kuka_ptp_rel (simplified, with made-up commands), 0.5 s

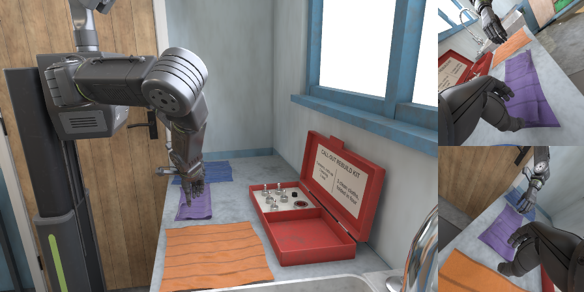R joints 96 40 -145 127 25 -14 43, 316 -88 98, 0 0 -100, 10 99 0, 40, tips 13 13 105, 18 66 105, 3 65 106, -10 66 102, -23 67 92. L joints 26 70 -71 121 66 -29 -26, 322 187 50, 1 -3 -100, -35 94 -3, 44, tips 13 -11 105, 18 -68 106, 3 -68 106, -11 -68 103, -23 -70 92. Torso joints 816. Base. Camera 348 -926 514, 8 96 -28, 99 -9 -5

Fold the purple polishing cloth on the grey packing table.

R: PTP_REL {A1 1.81, A2 0.10, A3 -1.63, A4 0.25, A5 0.38, A6 1.54, A7 -0.64}
R: GRIP(40.2)
L: PTP_REL {A1 4.53, A2 -2.87, A3 -0.38, A4 -5.89, A5 20.23, A6 -10.72, A7 -29.96}
